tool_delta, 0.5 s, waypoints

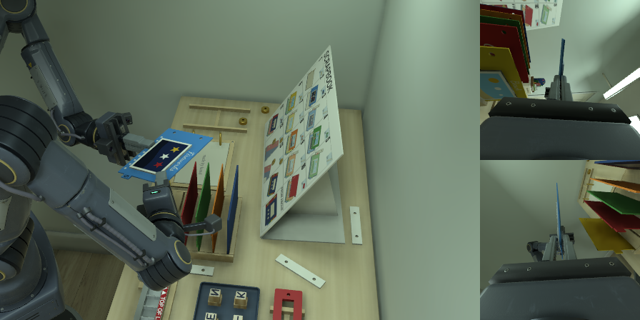R -136 739 775, -12 13 98, 18 98 -11, 14. L -181 763 907, 84 -20 -51, -17 -98 11, 1. Base. Camera 966, 1 66 75, 100 -2 0

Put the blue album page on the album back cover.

R500500479500500500502 L506499498500501500499 B500500500
